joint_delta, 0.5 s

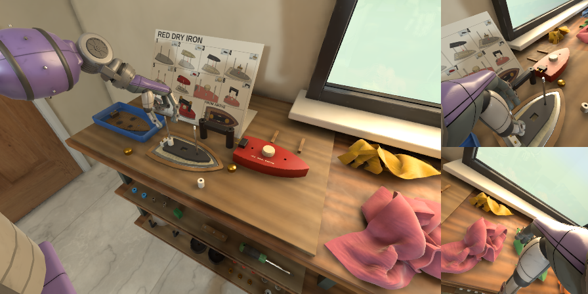R joints 99 60 -44 134 63 -100 60, 462 -202 218, 0 0 -100, 100 0 0, 96, tips 15 -12 123, 21 106 124, 4 106 125, -13 107 122. L joints 118 101 -90 94 121 -55 -23, 423 472 129, -6 -30 -95, -98 20 0, 30, tips 15 -24 125, 24 -69 125, 6 -69 126, -10 -40 66. Torso joints 331. Base. Head 41 43. Camera 175 54 456, 55 48 -68, 65 -76 0

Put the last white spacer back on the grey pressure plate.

R499500499500499500500500 L526514563665465443593501t499499500m500500500r500500500 B500500500 E500500
